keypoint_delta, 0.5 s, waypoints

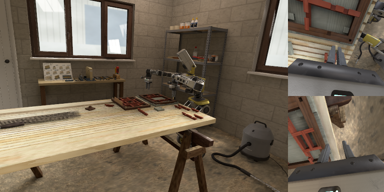R 73 469 2189, -1 100 0, -51 0 86, 40. L 342 468 1850, 0 100 -1, 86 1 51, 7. Base. Camera 1312, 1 25 97, 100 -6 0

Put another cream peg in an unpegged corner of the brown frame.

L533515545495500498506501505 B500500500
